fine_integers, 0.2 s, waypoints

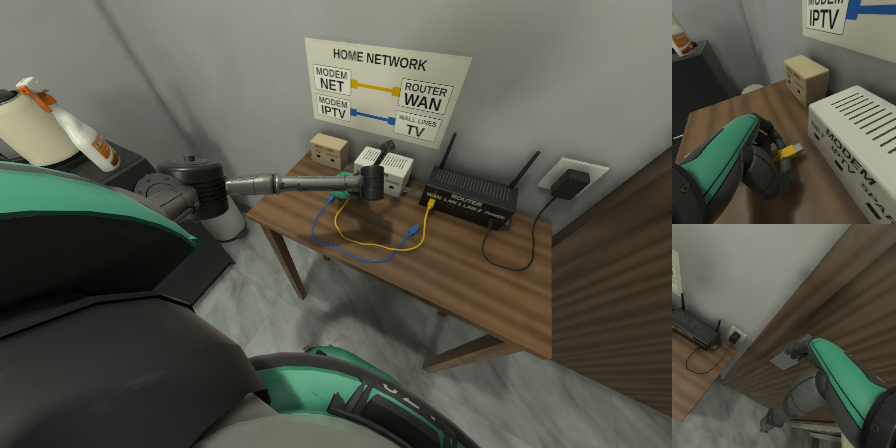R 458 -381 518, 0 0 -100, 100 0 0, 96, tips 15 -12 123, 21 106 124, 4 106 125, -13 107 122, -28 104 102. L 558 245 27, 45 -4 -89, -11 -99 -1, 4, tips 18 -33 107, 18 -59 109, 7 -45 63, -10 -42 56, -22 -42 51. Base. Head 29 48. Camera 107 38 521, 51 32 -80, 48 -88 -4
45768,-38139,51765,-22169,-22212,-56,9600,1494,-1203,12306,2111,10564,12424,395,10632,12533,-1255,10667,12163,-2815,10435,10223,55769,24535,2667,30306,-1645,7333,435,1784,-3252,10669,1799,-5887,10907,655,-4487,6266,-990,-4215,5644,-2203,-4167,5093,0,0,0,5011,8460

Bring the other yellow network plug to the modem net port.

45764,-38145,51763,-22168,-22212,-56,9600,1492,-1200,12307,2112,10562,12425,393,10631,12533,-1256,10666,12164,-2816,10434,10224,56496,24690,2831,30306,-1647,7331,0,1884,-4452,10069,2099,-4587,10107,655,-4488,6310,-990,-4315,5544,-2140,-4096,5142,-1,2,0,5009,8459
